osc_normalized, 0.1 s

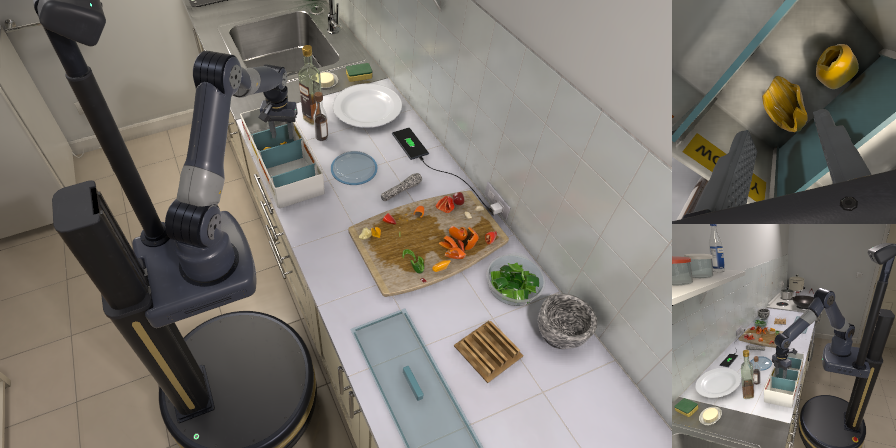R 404 407 80, 1 0 -100, -87 49 -1, 47. Base. Camera 118 -925 1226, 21 60 -77, 93 -37 -4

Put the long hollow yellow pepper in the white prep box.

[0.016, -0.064, 0.105, 0.000, -0.001, -0.027, -0.02, 0.000, 0.000, 0.000]
